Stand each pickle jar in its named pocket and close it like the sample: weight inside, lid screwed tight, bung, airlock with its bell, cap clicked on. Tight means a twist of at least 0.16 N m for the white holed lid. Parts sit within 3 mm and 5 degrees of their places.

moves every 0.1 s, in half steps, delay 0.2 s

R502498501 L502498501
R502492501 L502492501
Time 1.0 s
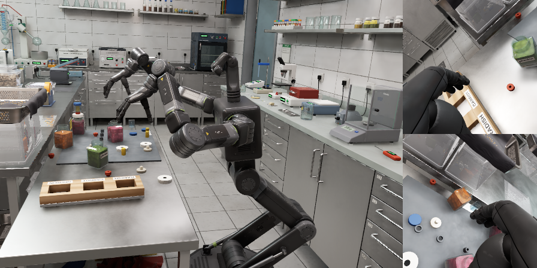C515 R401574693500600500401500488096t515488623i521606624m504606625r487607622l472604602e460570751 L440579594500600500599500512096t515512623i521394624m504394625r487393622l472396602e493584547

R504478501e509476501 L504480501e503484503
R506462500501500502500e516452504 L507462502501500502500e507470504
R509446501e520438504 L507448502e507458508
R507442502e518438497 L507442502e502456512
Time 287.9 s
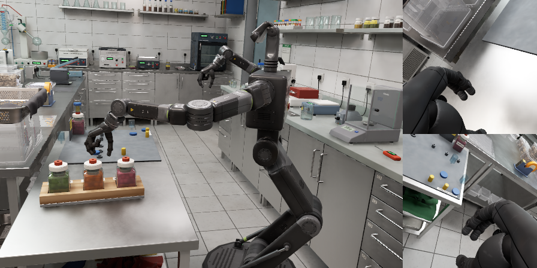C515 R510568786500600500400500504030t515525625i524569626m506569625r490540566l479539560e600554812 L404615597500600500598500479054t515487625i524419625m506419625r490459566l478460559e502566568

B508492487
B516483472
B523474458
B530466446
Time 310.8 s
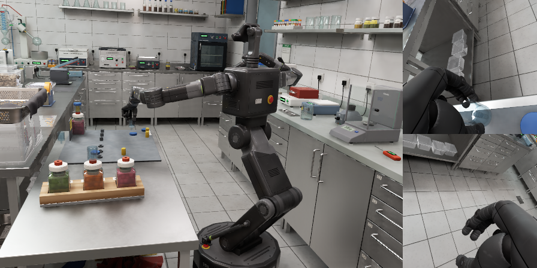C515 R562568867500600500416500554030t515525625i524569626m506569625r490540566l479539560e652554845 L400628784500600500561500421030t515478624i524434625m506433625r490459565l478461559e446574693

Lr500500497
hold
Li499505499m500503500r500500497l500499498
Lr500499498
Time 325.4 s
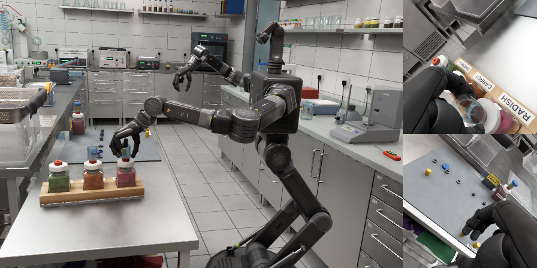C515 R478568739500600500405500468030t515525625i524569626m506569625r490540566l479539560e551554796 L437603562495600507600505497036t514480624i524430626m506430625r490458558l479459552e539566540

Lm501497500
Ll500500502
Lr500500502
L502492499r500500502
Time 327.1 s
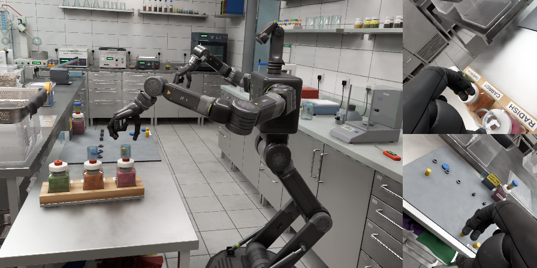C515 R478568739500600500405500468030t515525625i524569626m506569625r490540566l479539560e551554796 L437587562495600507600505497052t515487624i524419625m507420625r490460566l478461559e537560540

L566474415494498500500
L572474407493496498500
L571478409493496498500
L569482410493496498500
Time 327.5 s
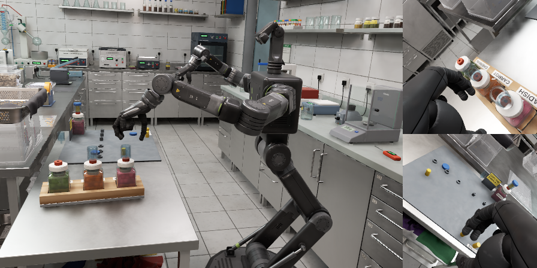C515 R478568739500600500405500468030t515525625i524569626m506569625r490540566l479539560e551554796 L446583549495600503600505499053t515487624i524419625m507419625r490460566l478461559e546558534

L570484407493496498500
L571486405493496498500e567486479
L572490407493496498500
L572494407493496498500
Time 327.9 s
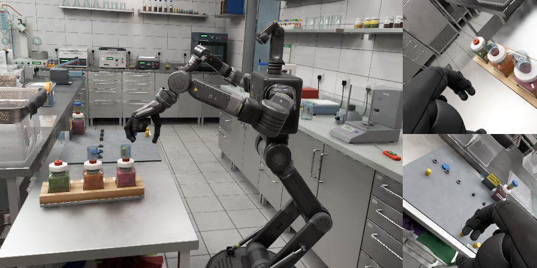C515 R478568739500600500405500468030t515525625i524569626m506569625r490540566l479539560e551554796 L459579531496600498600504501053t515487624i524419625m507419625r490460566l478461559e559557529

L570500407493498498500
L570502407493498498500
L568506408493496498500
L569510410493496496500
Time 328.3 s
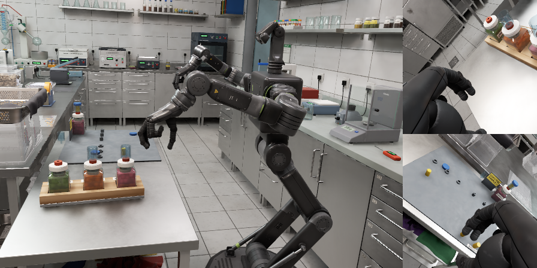C515 R478568739500600500405500468030t515525625i524569626m506569625r490540566l479539560e551554796 L474579512497600493600503503053t515487624i524419625m507419625r490460566l478461559e571555526

L571512409493496496500
L570516407493496498500
L567518411493496498500
L558518422493496498500
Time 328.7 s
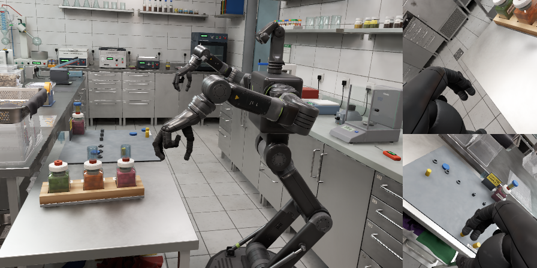C515 R478568739500600500405500468030t515525625i524569626m506569625r490540566l479539560e551554796 L487581493499599488600501505053t515487624i524419625m507419625r490460566l478461559e580554525

L546516440
L527510465498498499500
L510502486
hold
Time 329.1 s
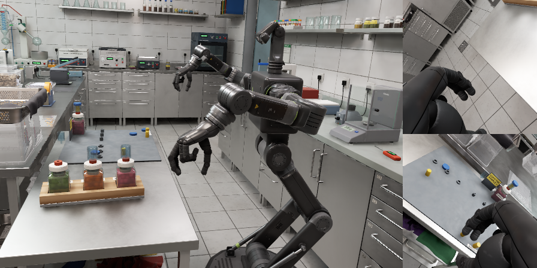C515 R478568739500600500405500468030t515525625i524569626m506569625r490540566l479539560e551554796 L499584477501599485600501508053t515487624i524419625m507419625r490460566l478461559e585553525

hold
hold
hold
L497498503
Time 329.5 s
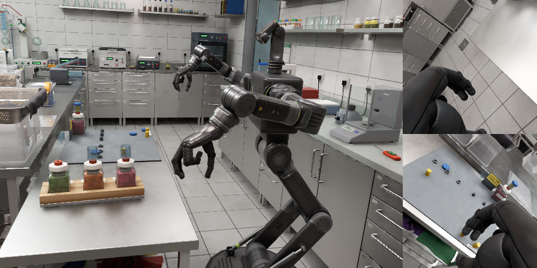C515 R478568739500600500405500468030t515525625i524569626m506569625r490540566l479539560e551554796 L501585475501599484600500508053t515487624i524419625m507419625r490460566l478461559e586553525

L497498505
hold
L499498502
hold
hold
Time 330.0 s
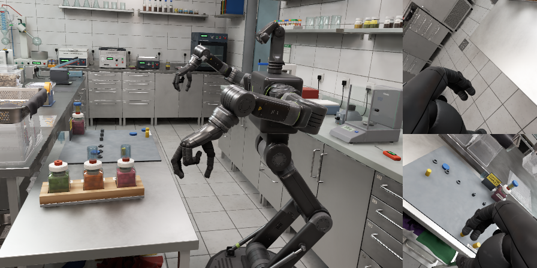C515 R478568739500600500405500468030t515525625i524569626m506569625r490540566l479539560e551554796 L500585475501599484600500508053t515487624i524419625m507419625r490460566l478461559e586553525

B501500498
B504498492
B509497483
B514495473
B518493464
B522491455
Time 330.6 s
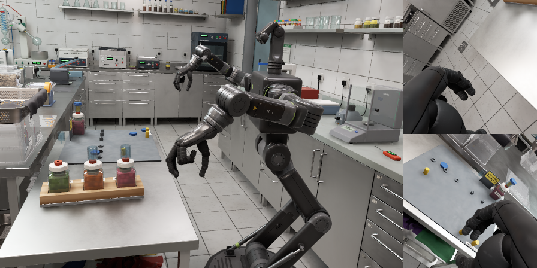C515 R479567741500600500405500469030t515525625i524569626m506569625r490540566l479539560e552554798 L497585477500599484600501507053t515487624i524419625m507419625r490460566l478461559e580553525

B526490448
B530488440
B532486434
B535485429
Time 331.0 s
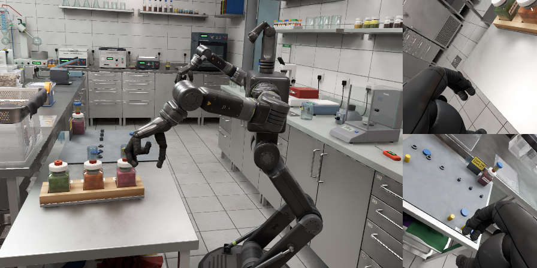C515 R480568758500600500402500483030t515525625i524569626m506569625r490540566l479539560e561554804 L461585494498599485600500493053t515487624i524419625m507419625r490460566l478461559e553553530

B537484425
B539483421
B540482418
B540482417
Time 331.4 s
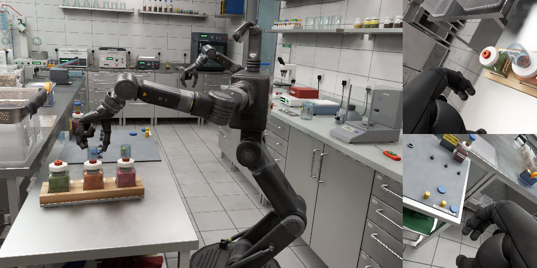C515 R487568783500600500400500504030t515525625i524569626m506569625r490540566l479539560e576554811 L414585529495599485596500472053t515487624i524419625m507419625r490460566l478461559e512553545

B540483419
B540483418
B539483420
B538483423
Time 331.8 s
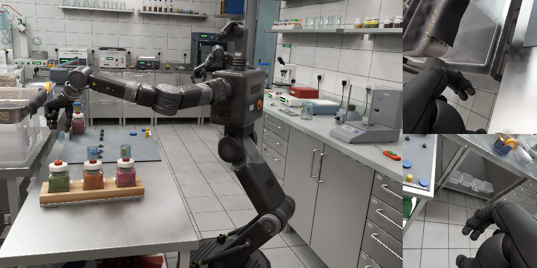C515 R501568810500600500404500528030t515525625i524569626m506569625r490540566l479539560e595554815 L369585581492599487586500450053t515487624i524419625m507419625r490460566l478461559e468553573

B535485429
B533486434
B529488440
B526489447
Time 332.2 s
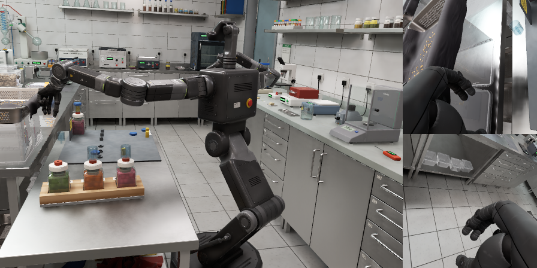C515 R521568832500600500413500549030t515525625i524569626m506569625r490540566l479539560e613554815 L339585640489599489573500431053t515487624i524419625m507419625r490460566l478461559e433553609

B523491454
B518493463
B514495472
B509497481
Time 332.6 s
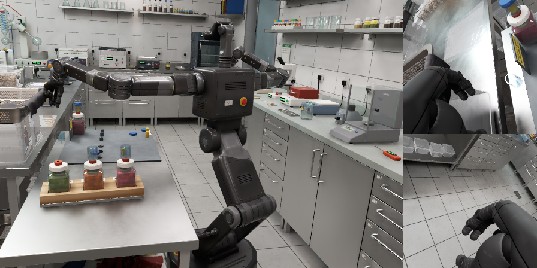C515 R538568844500600500422500563030t515525625i524569626m506569625r490540566l479539560e625554813 L327585684488599491560500420053t515487624i524419625m507419625r490460566l478461559e415553638

B505498491
hold
hold
hold
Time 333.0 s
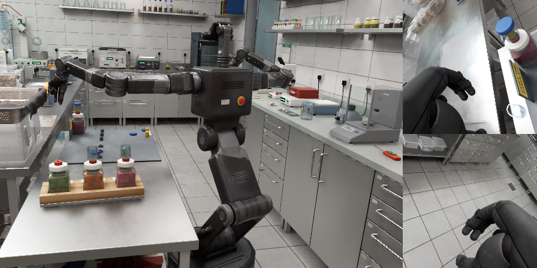C515 R544568848500600500426500567030t515525625i524569626m506569625r490540566l479539560e630554811 L324585701487599491555500417053t515487624i524419625m507419625r490460566l478461559e409553650

hold
hold
hold
hold
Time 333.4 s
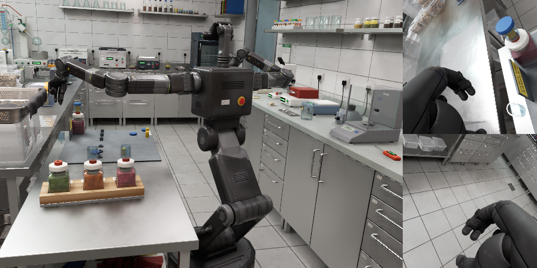C515 R544568847500600500426500567030t515525625i524569626m506569625r490540566l479539560e630554811 L324585700487599492555500417053t515487624i524419625m507419625r490460566l478461559e409553650

hold
hold
hold
hold
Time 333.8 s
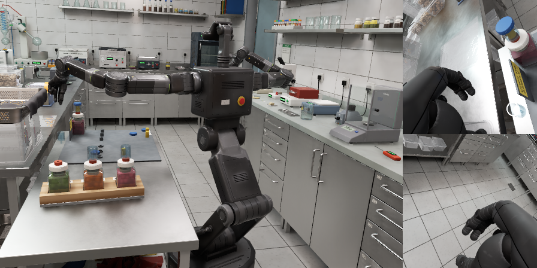C515 R544568848500600500426500567030t515525625i524569626m506569625r490540566l479539560e630554811 L324585701487599492555500417053t515487624i524419625m507419625r490460566l478461559e409553650

hold
hold
hold
hold
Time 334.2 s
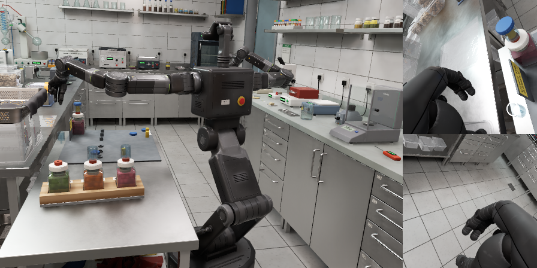C515 R544568848500600500426500567030t515525625i524569626m506569625r490540566l479539560e630554811 L324585701487599492555500417053t515487624i524419625m507419625r490460566l478461559e409553650

hold
hold
hold
hold
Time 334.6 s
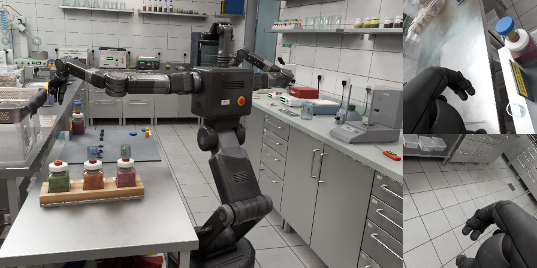C515 R544568848500600500426500567030t515525625i524569626m506569625r490540566l479539560e630554811 L324585701487599492555500417053t515487624i524419625m507419625r490460566l478461559e409553650

hold
hold
L499542511
L498588520
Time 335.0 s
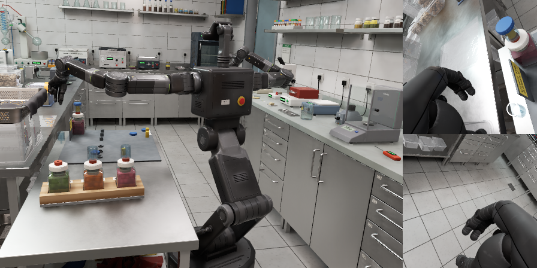C515 R544568848500600500426500567030t515525625i524569626m506569625r490540566l479539560e630554811 L324585701487599492555500417053t515487624i524419625m507419625r490460566l478461559e409553650

L497616526500502500500
L497616526500502500500
L497616526500502500500
L497606524500502500500
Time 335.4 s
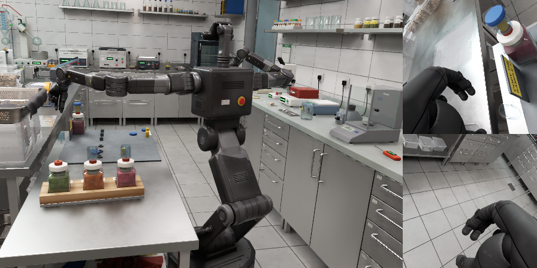C515 R544568847500600500426500567030t515525625i524569626m506569625r490540566l479539560e630554811 L324599703487599492555500417053t515487624i524419625m507419625r490460566l478461559e409554650

L499568517
hold
hold
hold
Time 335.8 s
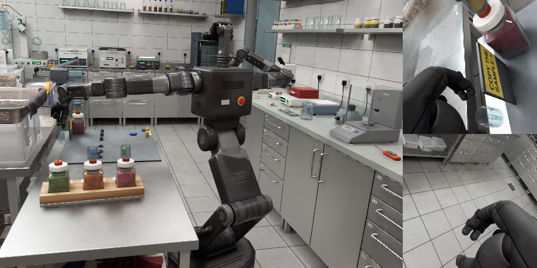C515 R544568848500600500426500567030t515525625i524569626m506569625r490540566l479539560e630554811 L323618708487599492554500416053t515487624i524419625m507419625r490460566l478461559e407558654

hold
hold
hold
hold
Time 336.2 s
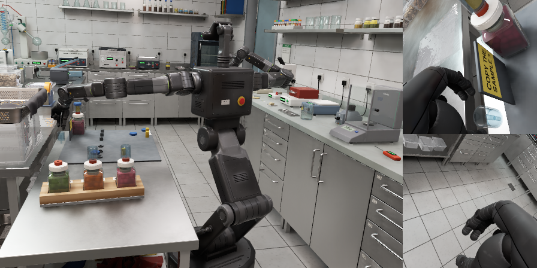C515 R544568848500600500426500567030t515525625i524569626m506569625r490540566l479539560e630554811 L323620708487599492554500416053t515487624i524419625m507419625r490460566l478461559e407558654

hold
hold
hold
hold
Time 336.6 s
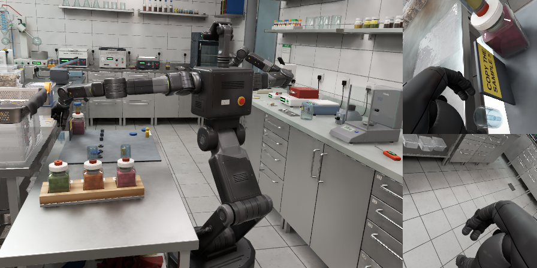C515 R544568848500600500426500567030t515525625i524569626m506569625r490540566l479539560e630554811 L323620708487599492554500416053t515487624i524419625m507419625r490460566l478461559e407558654

hold
hold
hold
hold
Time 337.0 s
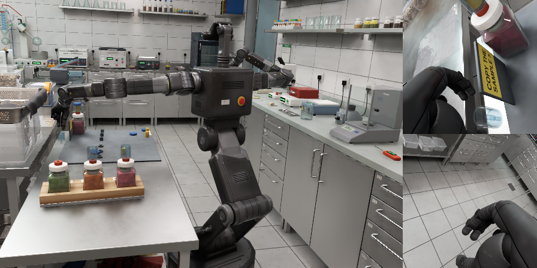C515 R544568848500600500426500567030t515525625i524569626m506569625r490540566l479539560e630554811 L323620708487599492554500416053t515487624i524419625m507419625r490460566l478461559e407558654

hold
hold
hold
hold
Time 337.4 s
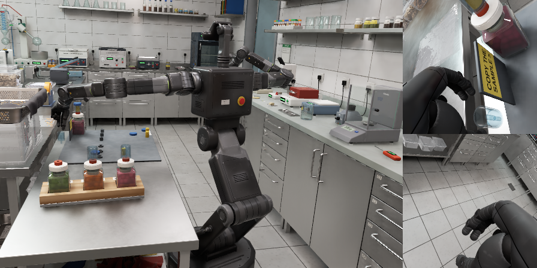C515 R544568848500600500426500567030t515525625i524569626m506569625r490540566l479539560e630554811 L323620708487599492554500416053t515487624i524419625m507419625r490460566l478461559e407558654

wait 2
L499516498
L497532497
L495542497
L495538497
L495534497
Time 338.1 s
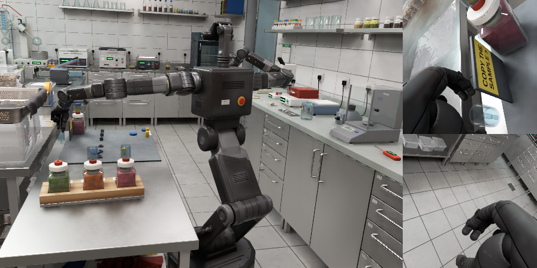C515 R544568848500600500426500567030t515525625i524569626m506569625r490540566l479539560e630554811 L323624707487599492554500416053t515487624i524419625m507419625r490460566l478461559e407559655

L498528499
L500514500
hold
L502498499
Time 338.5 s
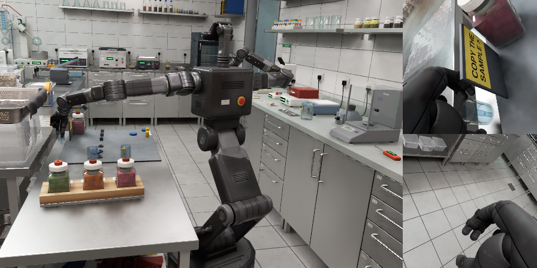C515 R544568848500600500426500567030t515525625i524569626m506569625r490540566l479539560e630554811 L322630707487599492554500416053t515487624i524419625m507419625r490460566l478461559e406561657

hold
hold
hold
hold
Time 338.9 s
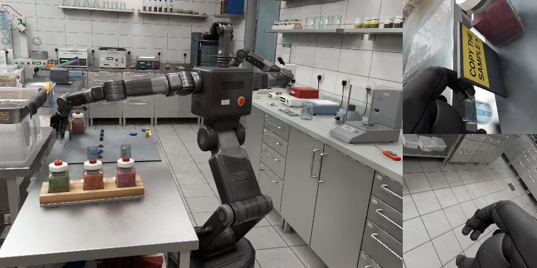C515 R544568848500600500426500567030t515525625i524569626m506569625r490540566l479539560e630554811 L322631707487599492554500416053t515487624i524419625m507419625r490460566l478461559e406562657

hold
hold
hold
hold
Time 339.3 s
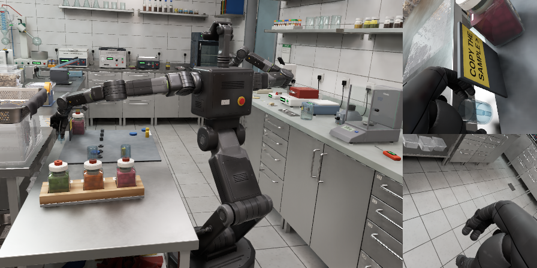C515 R544568848500600500426500567030t515525625i524569626m506569625r490540566l479539560e630554811 L322631707487599492554500416053t515487624i524419625m507419625r490460566l478461559e406562657

hold
hold
hold
hold
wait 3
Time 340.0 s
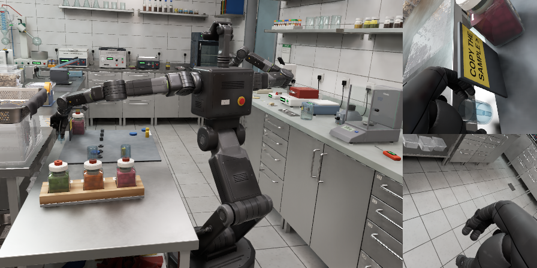C515 R544568848500600500426500567030t515525625i524569626m506569625r490540566l479539560e630554811 L322631707487599492554500416053t515487624i524419625m507419625r490460566l478461559e406562657

hold
hold
hold
hold
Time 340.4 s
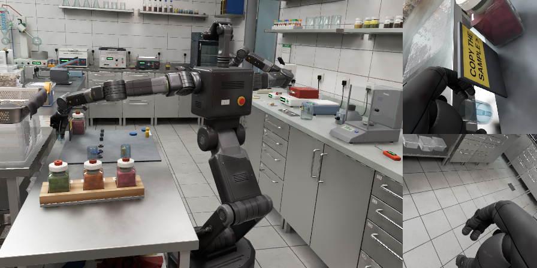C515 R544568848500600500426500567030t515525625i524569626m506569625r490540566l479539560e630554811 L322631707487599492554500416053t515487624i524419625m507419625r490460566l478461559e406562657

hold
hold
hold
hold
